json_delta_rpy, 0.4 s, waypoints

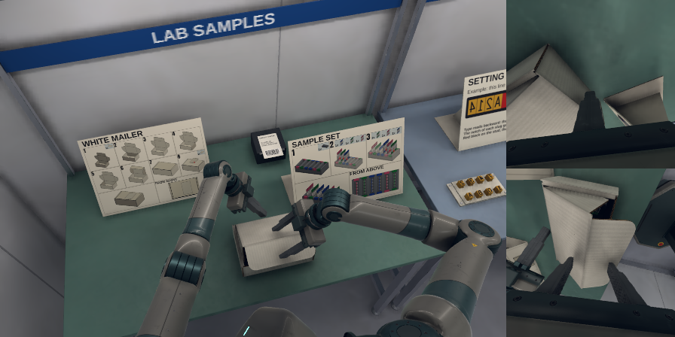R 511 -158 173, 14 50 -86, -99 1 -15, 75. L 673 -143 77, -19 -49 -85, 93 -38 1, 0. Base. Camera 13 33 1292, 57 -13 -81, -24 -97 -2

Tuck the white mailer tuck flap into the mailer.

{"right": {"position": {"x": 0.2, "y": 0.3, "z": -0.3}, "rotation": {"roll": -0.1, "pitch": -0.2, "yaw": 0.1}}, "left": {"position": {"x": -20.1, "y": -3.1, "z": -5.5}, "rotation": {"roll": -0.6, "pitch": 0.6, "yaw": 0.1}}, "base": {"forward": 0.0, "left": 0.1, "turn_left": 0.0}}
